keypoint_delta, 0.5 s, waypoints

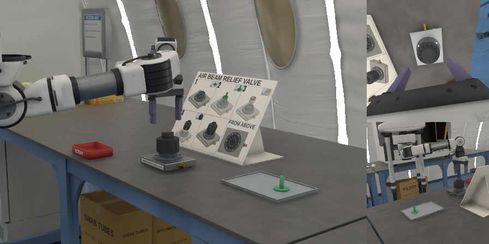R -55 311 1725, 0 100 0, -75 0 -66, 92. Base. Camera 464, 0 18 98, 100 0 0

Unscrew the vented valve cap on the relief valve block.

R505545485500500500500500500 B500500500
